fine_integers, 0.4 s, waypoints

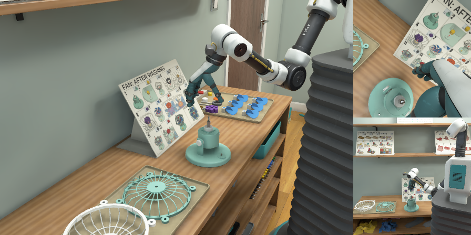R 491 -273 220, -4 29 -96, 52 -81 -27, 96, tips 15 -12 123, 21 106 124, 4 106 125, -13 107 122, -28 104 102. Base. Camera 1123 557 627, -48 -77 -41, -84 54 -2
49101,-27257,21968,-27404,-7770,-601,9600,1501,-1205,12306,2109,10572,12421,398,10625,12529,-1252,10674,12161,-2814,10440,10220,0,0,0

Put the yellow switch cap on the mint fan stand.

46111,-33511,23398,-30673,-1724,10,9600,1493,-1192,12310,2112,10562,12425,394,10616,12531,-1256,10666,12164,-2816,10434,10224,3,5,2
